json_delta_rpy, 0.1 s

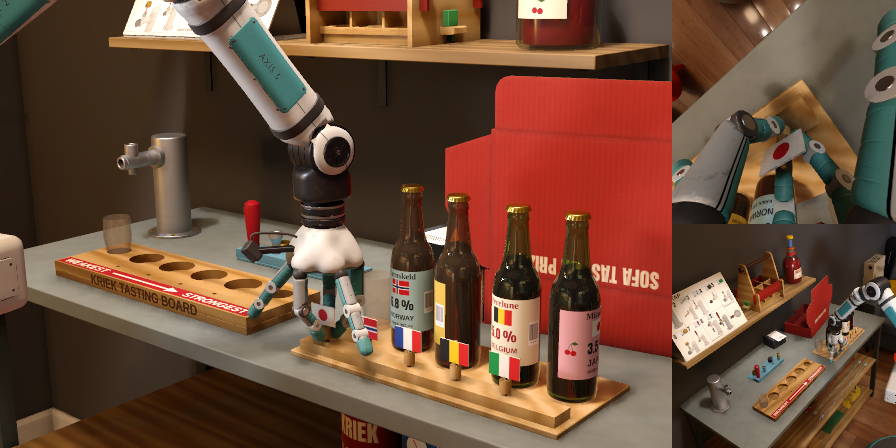R 564 -226 41, 0 0 -100, 98 -20 0, 9, tips 0 -13 146, 108 -35 134, 7 10 146, -7 10 146, -105 -34 136. Camera -522 -933 510, 82 52 -24, 53 -85 -2

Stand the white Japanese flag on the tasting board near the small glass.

{"arm": {"position": {"x": 0.5, "y": 0.7, "z": 11.2}, "grip": 0.00, "index": {"index_x": -2.2, "index_y": 0.8, "index_z": 1.5}}}
